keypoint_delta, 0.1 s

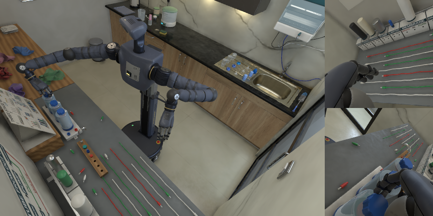R -755 1008 977, 0 100 0, 90 0 -44, 45, tips 15 16 124, 24 76 125, 7 76 126, -10 40 66, -21 39 59. L 89 868 612, 0 100 0, 25 0 97, 96, tips 15 12 123, 21 -106 124, 4 -106 125, -13 -107 122, -28 -104 102. Base. Camera 2079, 8 74 67, 99 -11 0

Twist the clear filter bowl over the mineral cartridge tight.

R500500500505500500495500500t500499500i500495500m500494500r500500500l501500501 L500500500 B500500500
